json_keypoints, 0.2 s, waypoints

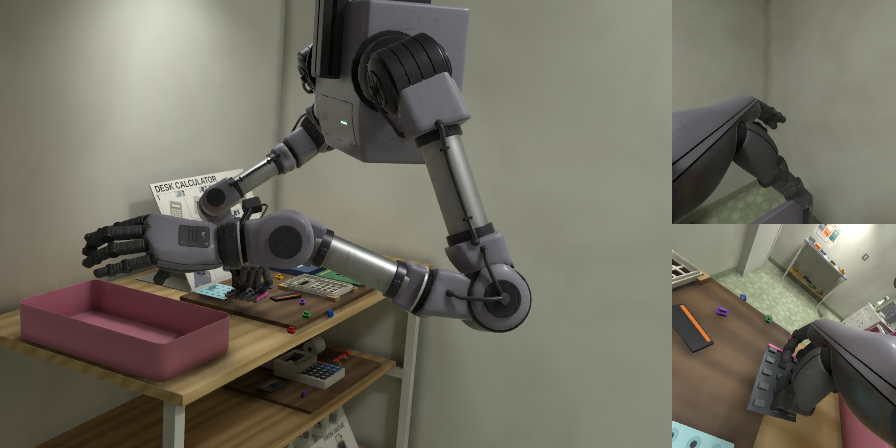R 126 -482 840, 0 -1 -100, -67 74 0, 8, tips 15 30 108, 22 64 109, 5 44 64, -12 41 57, -27 39 52. L 436 250 1125, 61 -53 -59, -79 -33 -52, 96, tips 15 12 123, 26 -105 124, 5 -106 125, -16 -106 122, -40 -102 103. Base. Camera 480 1364 1433, -28 -94 -21, -96 27 7
{"right": {"points": [126.2, -480.5, 960.0, 135.3, -491.9, 840.1, 116.2, -471.1, 840.0], "thumb": [15.1, 30.5, 108.0], "index": [22.4, 63.8, 109.4], "middle": [5.0, 43.7, 64.3], "ring": [-11.6, 41.2, 56.8], "little": [-27.4, 38.6, 51.8]}, "left": {"points": [362.9, 313.6, 1195.9, 390.6, 230.9, 1095.2, 482.0, 269.7, 1155.2], "thumb": [15.0, 12.0, 123.1], "index": [25.9, -105.4, 124.4], "middle": [5.0, -106.2, 125.3], "ring": [-16.1, -106.3, 121.7], "little": [-39.7, -102.0, 103.2]}, "base": [0.0, 0.0, 0.000]}

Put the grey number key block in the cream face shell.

{"right": {"points": [144.1, -471.2, 960.0, 148.5, -480.0, 840.0, 140.1, -461.9, 840.0], "thumb": [16.3, 40.4, 104.0], "index": [21.5, 55.2, 104.9], "middle": [5.0, 44.7, 63.1], "ring": [-11.6, 42.0, 56.1], "little": [-27.2, 38.7, 51.5]}, "left": {"points": [362.8, 313.7, 1195.8, 390.5, 231.0, 1095.0, 481.8, 269.8, 1155.1]}, "base": [0.0, 0.2, 0.000]}
